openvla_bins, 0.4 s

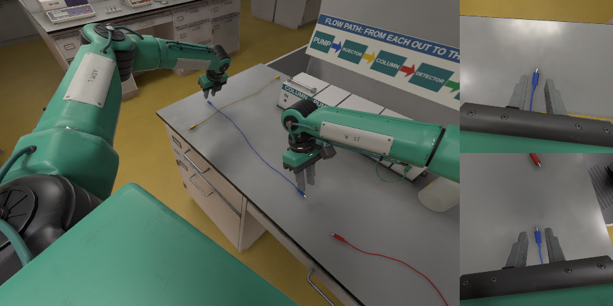R 224 90 603, 24 86 44, -83 42 -36, 27. L -91 -263 918, -24 34 91, 83 -42 38, 27. Base. Camera 572, 0 -66 -75

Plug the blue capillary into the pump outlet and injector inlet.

127 131 133 128 128 128 64 127 130 133 128 128 128 62 128 128 128
